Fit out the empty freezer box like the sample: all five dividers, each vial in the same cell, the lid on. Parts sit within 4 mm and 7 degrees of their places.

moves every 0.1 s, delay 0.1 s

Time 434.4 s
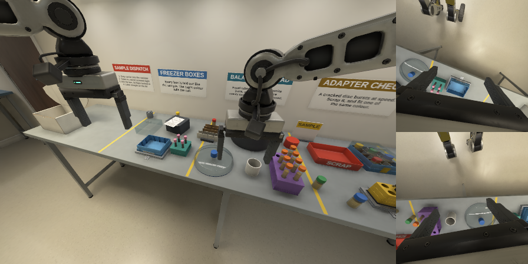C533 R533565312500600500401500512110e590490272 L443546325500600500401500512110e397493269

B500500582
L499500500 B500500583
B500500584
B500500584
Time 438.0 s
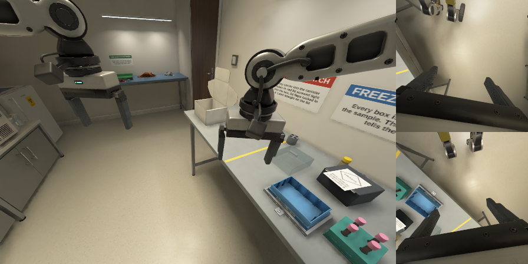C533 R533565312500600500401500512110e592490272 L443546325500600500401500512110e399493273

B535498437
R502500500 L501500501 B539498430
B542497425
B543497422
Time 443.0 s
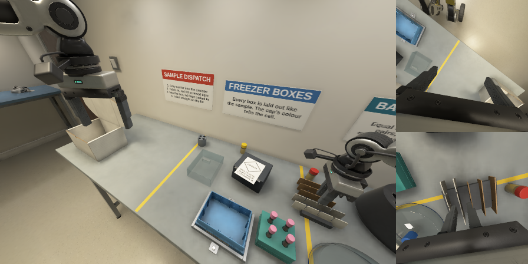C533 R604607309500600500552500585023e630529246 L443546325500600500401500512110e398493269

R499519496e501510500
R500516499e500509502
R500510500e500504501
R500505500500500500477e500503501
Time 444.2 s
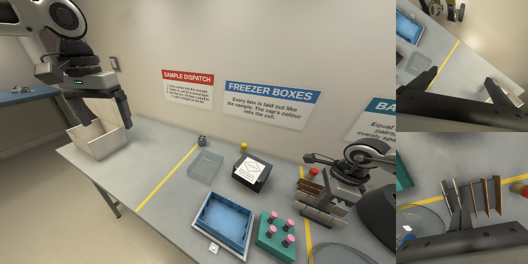C533 R604605308500600500552500585001e630530244 L443546325500600500401500512110e398493269

R488458500
R475463498
R457472497500499500500e494484513
R444480496
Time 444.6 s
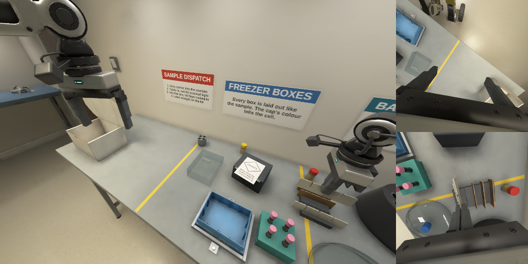C533 R596591307500600500552500585001e630527243 L443546325500600500401500512110e398493269

R436489496
R433496496
R433500495
R433500495e468487544
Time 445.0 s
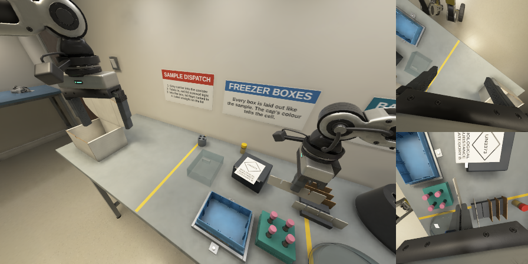C533 R565587305501600500551499586001e621520261 L443546325500600500401500512110e398493269

R433502495500499501500e462487544
R434505496
R440509497
R448514497
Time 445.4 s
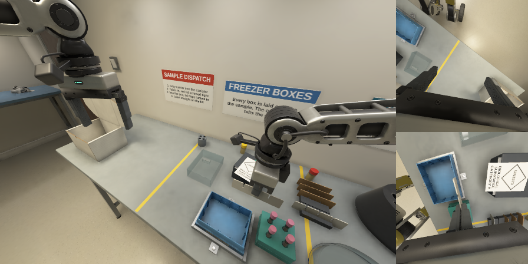C533 R538589303500600500550500586001e603516279 L443546325500600500401500512110e398493269

R463519498500500500500
R477522499
R490521500
R497518500
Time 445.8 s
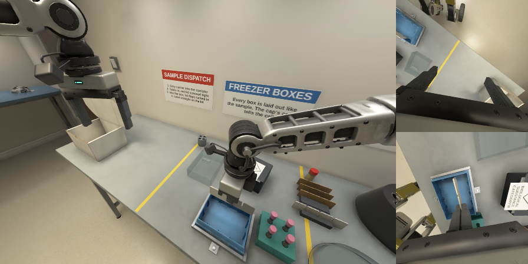C533 R526596303501600500550500586001e594519286 L443546325500600500401500512110e398493269

R500512500
R500506500
R500502500
hold
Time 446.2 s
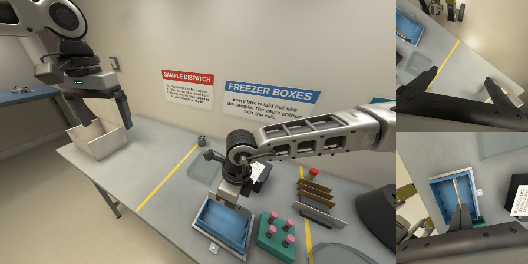C533 R526601303500600500550500586001e593522287 L443546325500600500401500512110e398493269

hold
R500502500e499497500
R500504499
R501505499500499500500
R500505499
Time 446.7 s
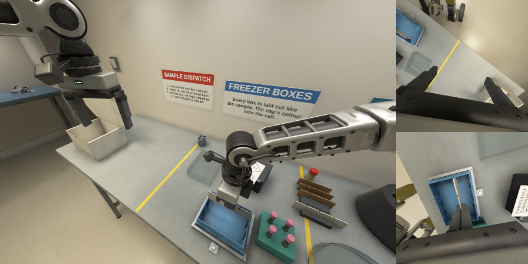C533 R526602302500600500550500586001e592522287 L443546325500600500401500512110e398493269

R500506500
R500506500
R500506500500500501500
R500506500
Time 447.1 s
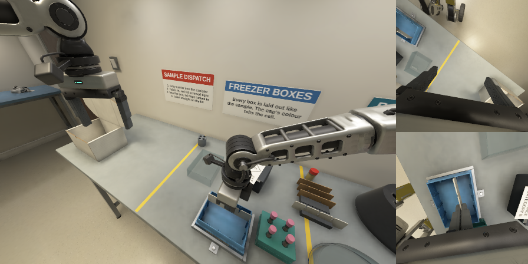C533 R526604302500600500550500587001e592523288 L443546325500600500401500512110e398493269

R501506500
R500506500
R500506500
R500505500
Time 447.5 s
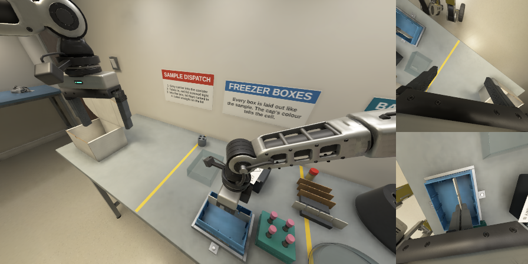C533 R526607302499600500550500587001e592525288 L443546325500600500401500512110e398493269

R500505500
R500506500
R500506500
R500506500
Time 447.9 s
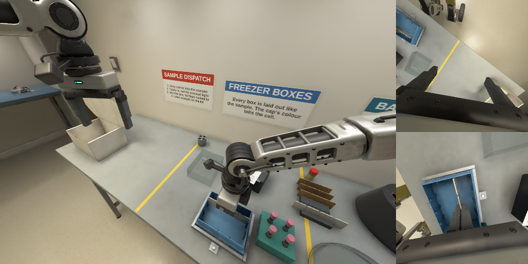C533 R526609302499600500550500587001e592526288 L443546325500600500401500512110e398493269

R500506500
R500506500
R500505500
R500505500
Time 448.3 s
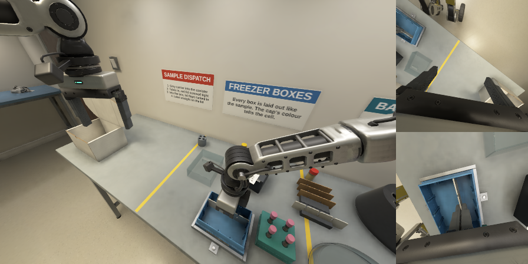C533 R526612302499600500550500587001e592528289 L443546325500600500401500512110e398493269

R500506500
R500505500
hold
hold
R500502500500500500515
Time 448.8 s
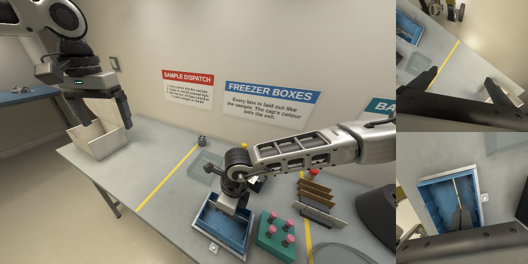C533 R526613302499600500550500587001e591529289 L443546325500600500401500512110e398493269

R500499500
R500488500
R501475500
R506466500
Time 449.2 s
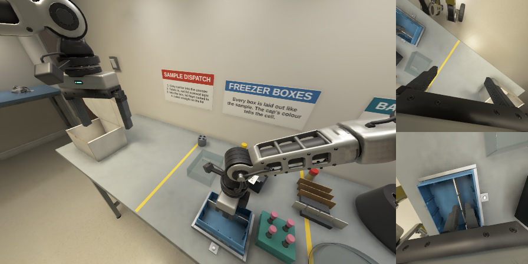C533 R526610302499600500550500587016e592526288 L443546325500600500401500512110e398493269

R513462500
R531467500e528481478
R547475500499500500503e540486468
R559485499499501500500
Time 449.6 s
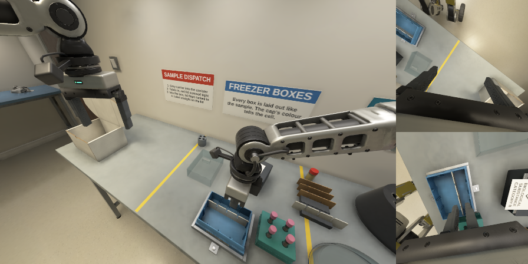C533 R533597302499600500550500587016e600520283 L443546325500600500401500512110e398493269

R564492499
R566497499
R567500500500500499503
R567502500500501499500e529511453
